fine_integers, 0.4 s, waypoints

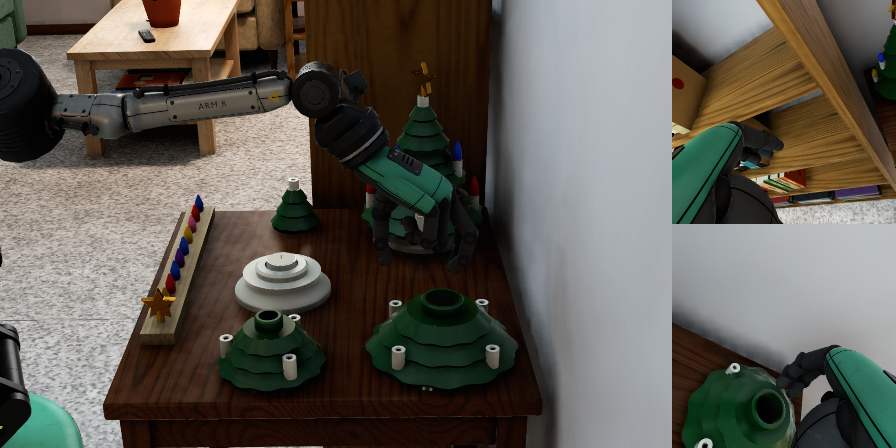R 592 -648 116, 2 1 -100, 84 -55 1, 60, tips 15 9 124, 24 84 126, 6 84 126, -10 40 66, -21 39 59. L 490 -85 323, 0 0 -100, -100 0 0, 96, tips 15 12 123, 21 -106 124, 4 -106 125, -13 -107 122, -28 -104 102. Camera 169 -1526 605, 31 85 -42, 93 -36 -3
59215,-64799,11642,27632,14942,274,6019,1465,894,12442,2393,8439,12556,637,8386,12552,-954,4040,6623,-2097,3896,5938,49016,-8457,32280,-22222,22203,10,9600,1511,1199,12309,2108,-10569,12422,400,-10623,12529,-1252,-10686,12156,-2813,-10440,10220

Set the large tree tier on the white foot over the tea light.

60380,-66922,10591,28432,13204,225,6021,1476,875,12441,2392,8484,12552,635,8404,12555,-960,4038,6551,-2074,3888,5941,49024,-8432,32276,-22226,22208,10,9600,1511,1199,12309,2108,-10569,12422,400,-10623,12529,-1252,-10686,12156,-2813,-10440,10220
